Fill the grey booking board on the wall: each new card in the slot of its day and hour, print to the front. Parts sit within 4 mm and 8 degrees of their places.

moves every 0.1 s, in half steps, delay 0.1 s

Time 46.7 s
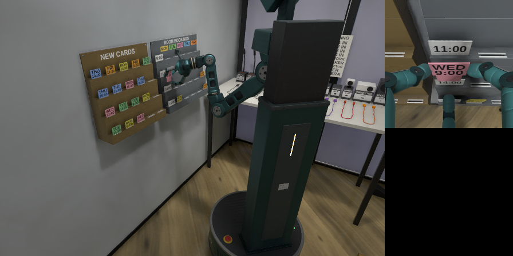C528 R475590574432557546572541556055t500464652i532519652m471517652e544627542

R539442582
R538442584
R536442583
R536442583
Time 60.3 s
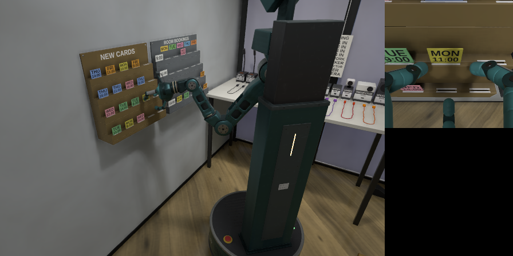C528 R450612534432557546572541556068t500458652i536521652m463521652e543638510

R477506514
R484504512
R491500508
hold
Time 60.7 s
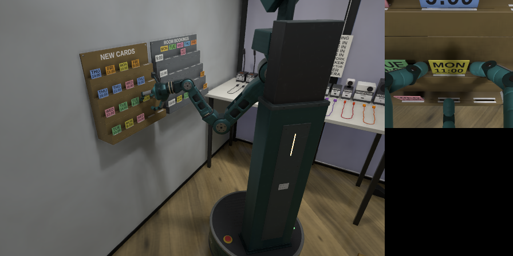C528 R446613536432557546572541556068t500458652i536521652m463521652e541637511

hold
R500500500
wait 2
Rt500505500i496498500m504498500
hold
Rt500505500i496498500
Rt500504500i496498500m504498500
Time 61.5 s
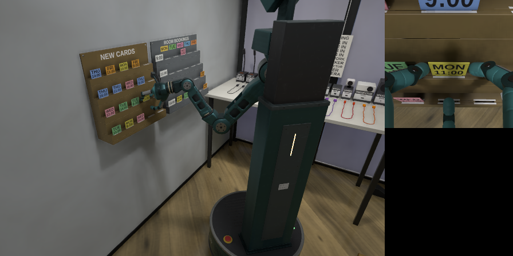C528 R446613536432557546572541556062t500461652i534520652m466520652e541637511

Rt500501500i498499500m501499500
Rt500502500i497498500m502499500
R500496500t500503499i496498499m502499500
R500490500
R500478500
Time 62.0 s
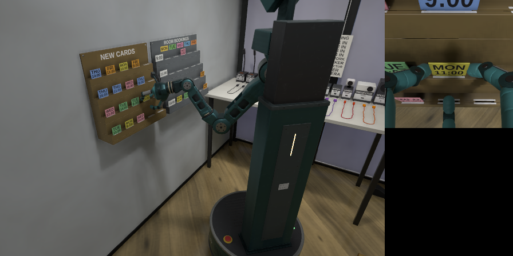C528 R446613536432557546572541556057t500463653i532519653m469518652e541637511

R500466500
R502454499
R505448497
R510452501
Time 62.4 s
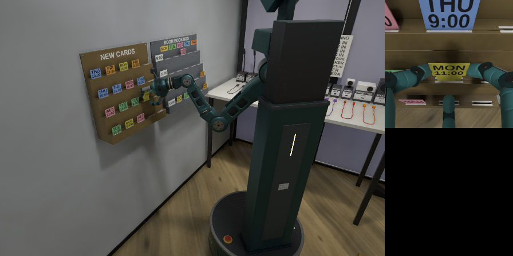C528 R446607536432557546572541556055t500464652i532518652m470517652e537634512

R521460508
R534468525
R550470544
R556470564
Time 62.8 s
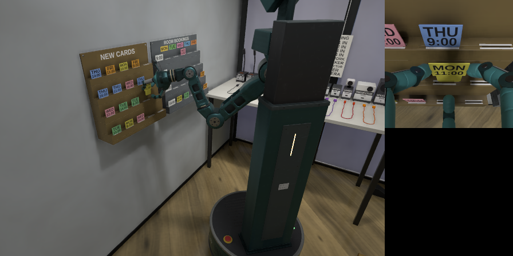C528 R450598538432557546572541556055t500464652i532518652m470517652e533630514

R557466577
R553464584
R550462587
R548464587
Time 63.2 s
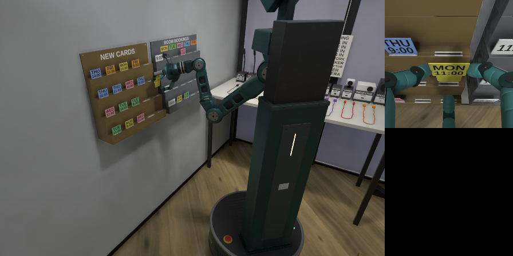C528 R461591553432557546572541556055t500464652i532518652m470517652e534627527

R547464589
R547464591
R543464594
R536470592
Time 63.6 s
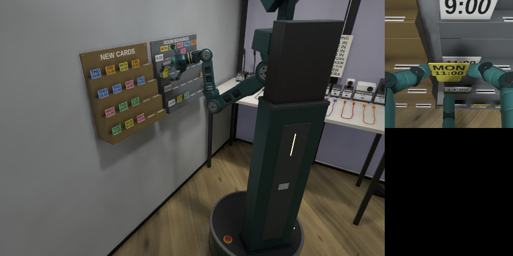C528 R470584571432557546572541556055t500464652i532518652m470517652e538621543

R528478583
R516490567
R507500548
R502506530
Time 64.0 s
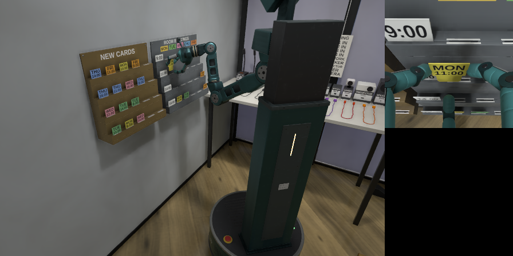C528 R476579588432557546572541556055t500464652i532518652m470517652e543615555

R500506515
R500506508
hold
R500504500
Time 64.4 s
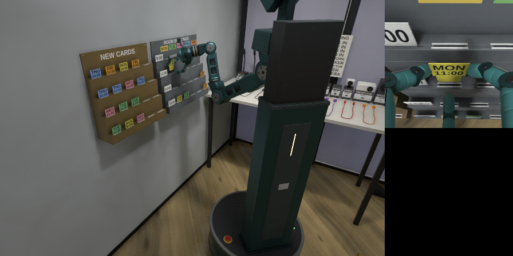C528 R476580592432557546572541556055t500464652i532518652m470517652e545615556

hold
hold
R500498500
hold
hold
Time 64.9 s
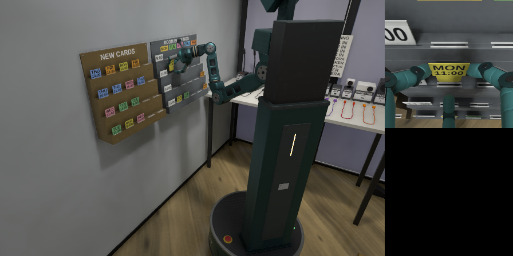C528 R476581593432557546572541556055t500464652i532518652m470517652e545616556

R502512501
R502524501
R502530501
R500526500
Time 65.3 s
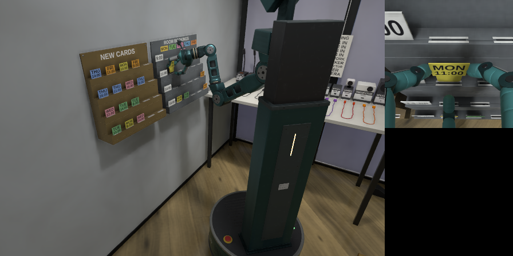C528 R477584593432557546572541556055t500464652i532518652m470517652e546617555

R500526500
R501528498
R501526498
R502522501
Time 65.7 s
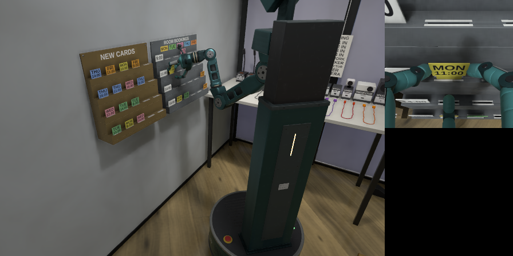C528 R477589593432557546572541556055t500464652i532518652m470517652e548622553

R502514501
hold
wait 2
R504500501t500501500i499499500
R508498500t500499500i499500500
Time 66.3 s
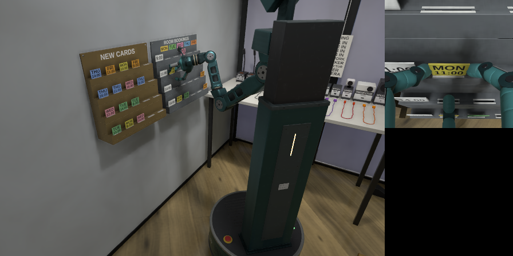C528 R477592593432557546572541556055t500464652i532518652m470517652e549624551

R516494496i501501500m499501500
R524490488t500499500i502501500m498501500
R528490477t500498500i503502500m497502500
R523494465t500495500i504502500m494503500
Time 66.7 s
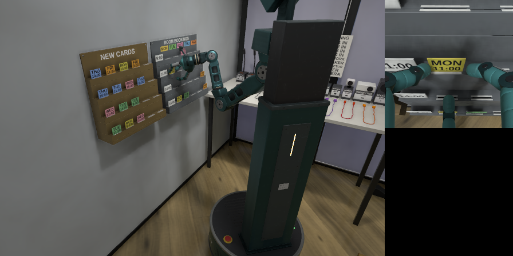C528 R480591592432557546572541556057t500462652i533519652m469518652e550624552

R503498447
R480500432
R458502421
R447502418
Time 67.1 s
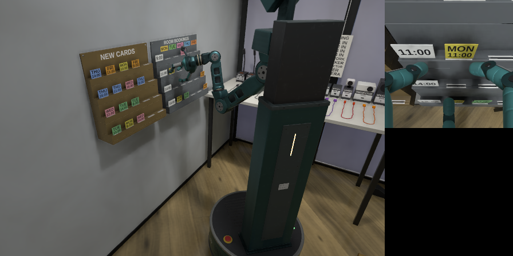C528 R481590582432557546572541556067t500458652i536521652m464521652e548626548

R441502418
R441502418
R441502416
R441502416
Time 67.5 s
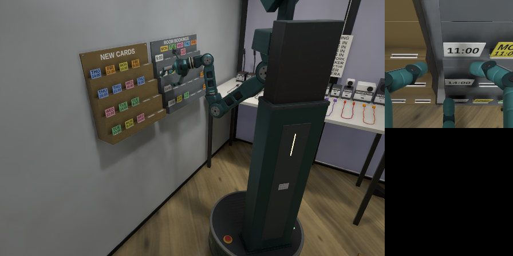C528 R470590565432557546572541556068t500457652i536521652m464521652e539627536

R441502418
R441502418
R441498424
R442496433
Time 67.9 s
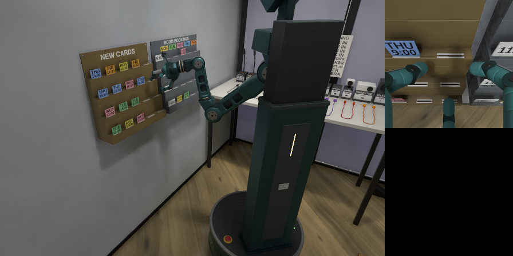C528 R458591548432557546572541556068t500457652i536521652m464521652e532627523

R446500455
R453504476
R461506497
R468506509
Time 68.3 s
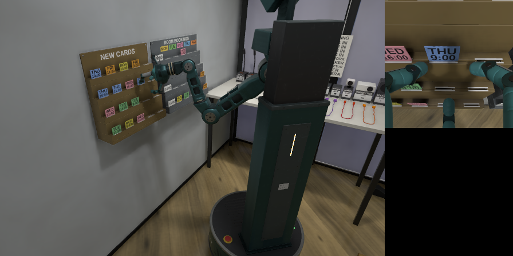C528 R446591537432557546572541556068t500457652i536521652m464521652e527624515

R477506514
R484502512
R492500506
R495500503
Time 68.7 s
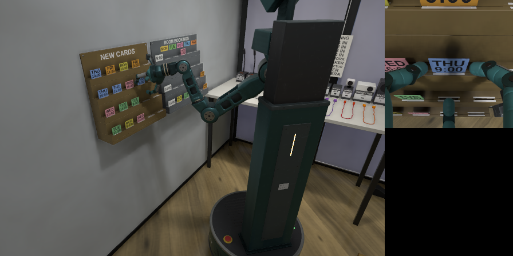C528 R441592539432557546572541556068t500457652i536521652m464521652e526623515

hold
hold
hold
Rt500505500i496498500m504498501
R502500501
